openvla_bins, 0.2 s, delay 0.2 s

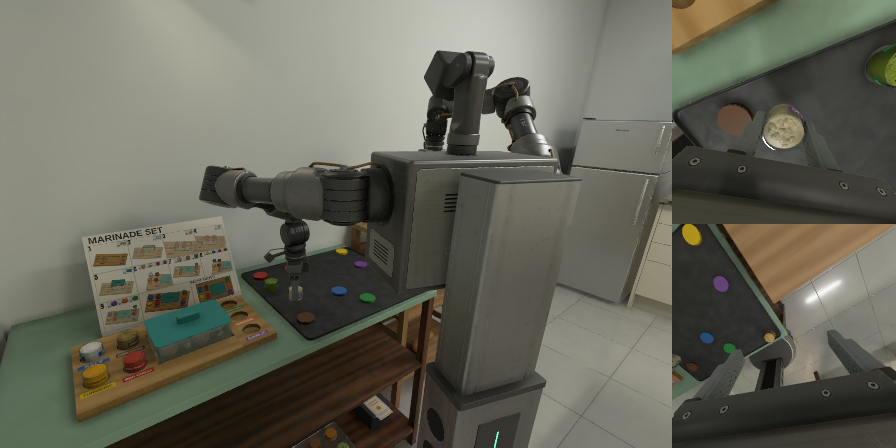R 371 -170 1319, -3 95 30, 95 -7 31, 110. L -136 226 1125, -3 95 31, -6 -31 95, 49. Base. Camera 1402, 3 -95 -30

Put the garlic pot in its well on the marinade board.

128 128 128 128 128 128 255 105 136 99 128 128 128 85 128 128 128
